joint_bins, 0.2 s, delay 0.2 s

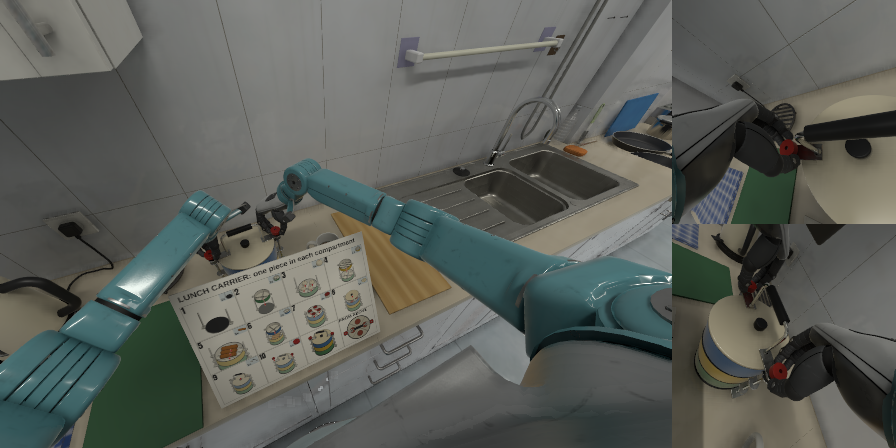R joints 61 15 -54 59 58 -58 -13, 611 -87 188, 0 0 -100, 73 68 0, 24, tips 15 27 124, 24 65 125, 6 66 125. L joints 59 1 -56 60 8 -91 81, 601 92 188, 0 0 -100, -78 -62 0, 23, tips 15 -28 124, 24 -65 125, 6 -66 125. Torso joints 438. Base. Head -26 45. Camera 105 -36 684, 64 -31 -70, -44 -90 0

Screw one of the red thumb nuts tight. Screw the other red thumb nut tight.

124 111 130 130 68 91 220 14 128 128 128 128 127 128 128 128 128 129 149 128 135 178 172 42 14 128 128 128 128 128 128 128 128 128 128 128 128 128 128 128
